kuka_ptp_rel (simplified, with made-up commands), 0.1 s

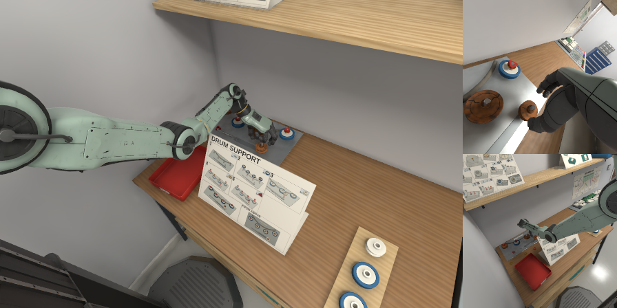R joints -12 37 49 -37 -85 89, 727 10 99, -1 1 -100, 26 -97 -1, 66, tips 20 15 149, 30 99 149, 8 100 150, -13 48 80. Torso joints 821. Base. Camera 123 -403 855, 45 47 -76, 62 -77 -10

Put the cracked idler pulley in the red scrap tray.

PTP_REL {A1 0.02, A2 0.95, A3 -3.61, A4 -0.22, A5 2.13, A6 1.60}
GRIP(67.5)
